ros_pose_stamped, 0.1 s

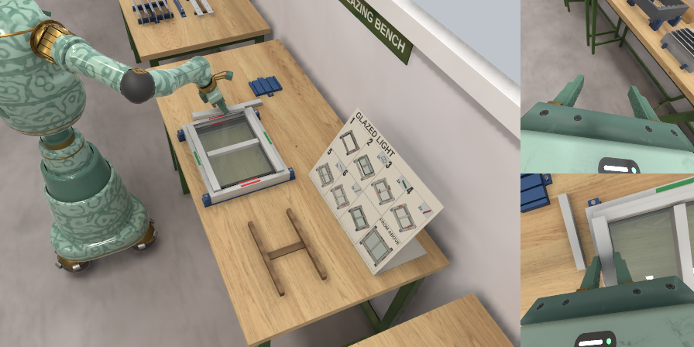R 405 -551 964, 34 -20 -92, -51 -86 0, 25. L 341 506 1005, 74 35 -58, 42 -91 -2, 80. Base. Camera -462 -1409 2017, 51 40 -76, 62 -78 0
right_pose: {position: {x: 0.4049, y: -0.5508, z: 0.9635}, orientation: {x: 0.945, y: -0.258, z: 0.194, w: 0.051}}
right_gripper: {position: 0.0249}
left_pose: {position: {x: 0.3409, y: 0.5058, z: 1.0049}, orientation: {x: -0.868, y: -0.186, z: -0.447, w: 0.105}}
left_gripper: {position: 0.0801}
base: {forward: 0.0000, left: 0.0000, turn_left: 0.000}

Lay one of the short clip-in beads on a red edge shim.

right_pose: {position: {x: 0.4017, y: -0.5539, z: 0.9630}, orientation: {x: 0.943, y: -0.269, z: 0.189, w: 0.054}}
right_gripper: {position: 0.0000}
left_pose: {position: {x: 0.3412, y: 0.5060, z: 1.0047}, orientation: {x: -0.869, y: -0.186, z: -0.447, w: 0.105}}
base: {forward: 0.0000, left: 0.0002, turn_left: 0.000}
